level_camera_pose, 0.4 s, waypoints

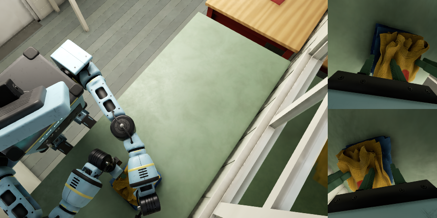R -242 1091 104, 21 97 -16, -72 26 64, 45. L -124 1093 9, -22 96 19, -72 -29 63, 45. Base. Camera 1180, -3 93 37, 100 3 0
R439773276521597484428526564045 L469773252478596519428471563045 B500500500

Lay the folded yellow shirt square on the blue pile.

R439773276519597485427524564045 L470773252480597517427474564045
